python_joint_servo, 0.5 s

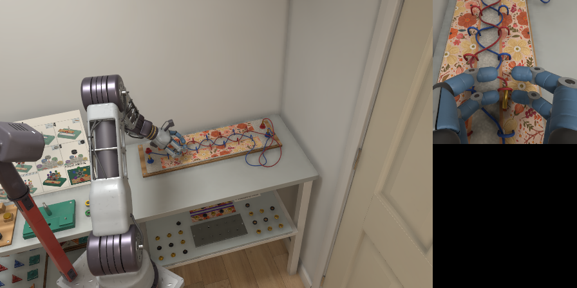R joints -36 42 104 113 -50 43, 869 204 56, 50 -51 -70, -70 -72 2, 16, tips 18 -16 131, 18 16 131, -18 16 131, -18 -16 131. Torso joints 376. Camera -12 -548 1082, 62 41 -66, 51 -86 -5
arm.servo_j([-0.636, 0.738, 1.814, 1.978, -0.876, 0.747])
arm.gripper.move(0.016)
arm.move_thumb(0.018, -0.016, 0.131)
arm.move_index(0.018, 0.016, 0.131)
arm.move_middle(-0.018, 0.016, 0.131)
arm.move_ring(-0.018, -0.016, 0.131)
torso.move(0.376)

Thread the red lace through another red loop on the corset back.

arm.servo_j([-0.637, 0.773, 1.811, 1.955, -0.865, 0.784])
arm.gripper.move(0.006)
arm.move_thumb(0.018, -0.011, 0.131)
arm.move_index(0.018, 0.011, 0.131)
arm.move_middle(-0.018, 0.011, 0.131)
arm.move_ring(-0.018, -0.011, 0.131)
